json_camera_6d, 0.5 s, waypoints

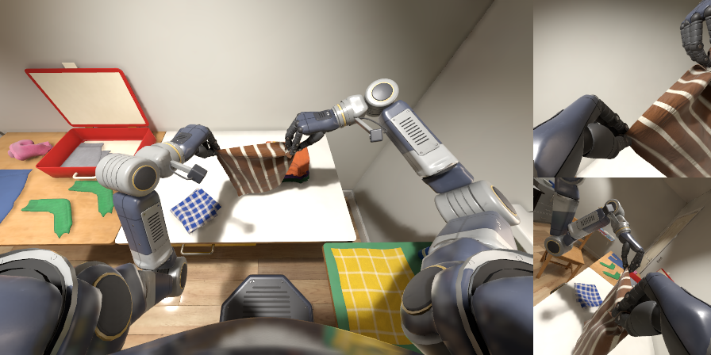R 77 -79 514, -43 56 71, -89 -18 -41, 0, tips 12 44 124, 22 47 125, 1 50 126, -12 47 122, -28 49 110. L -150 -79 513, 21 16 96, -23 97 -11, 0, tips 16 -42 125, 22 -51 126, 6 -46 126, -12 -47 122, -27 -49 110. Base. Head 0 54. Camera 1430, 0 -58 -81
{"right": {"position": [0.077, -0.079, 0.514], "rotation": [0.105, 0.810, -0.577, -0.895, -0.176, -0.410], "gripper": 0.000, "thumb": [0.012, 0.044, 0.124], "index": [0.022, 0.047, 0.125], "middle": [0.001, 0.050, 0.126], "ring": [-0.012, 0.047, 0.122], "little": [-0.028, 0.049, 0.110]}, "left": {"position": [-0.150, -0.079, 0.513], "rotation": [0.951, 0.197, -0.239, -0.229, 0.967, -0.111], "gripper": 0.000, "thumb": [0.016, -0.042, 0.125], "index": [0.022, -0.051, 0.126], "middle": [0.006, -0.046, 0.126], "ring": [-0.012, -0.047, 0.122], "little": [-0.027, -0.049, 0.110]}, "base": [0.000, 0.000, 0.000], "head": [0.001, 0.950]}

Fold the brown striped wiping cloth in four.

{"right": {"position": [0.076, -0.080, 0.514], "rotation": [0.105, 0.810, -0.577, -0.895, -0.175, -0.410], "gripper": 0.000, "thumb": [0.020, 0.079, 0.104], "index": [0.018, 0.027, 0.114], "middle": [0.005, 0.037, 0.120], "ring": [-0.012, 0.048, 0.122], "little": [-0.028, 0.050, 0.109]}, "left": {"position": [-0.151, -0.078, 0.513], "rotation": [0.950, 0.196, -0.243, -0.228, 0.967, -0.112], "gripper": 0.000, "thumb": [0.020, -0.080, 0.103], "index": [0.019, -0.028, 0.115], "middle": [0.005, -0.036, 0.119], "ring": [-0.012, -0.048, 0.122], "little": [-0.027, -0.049, 0.110]}, "base": [0.000, 0.000, 0.000], "head": [0.003, 0.950]}
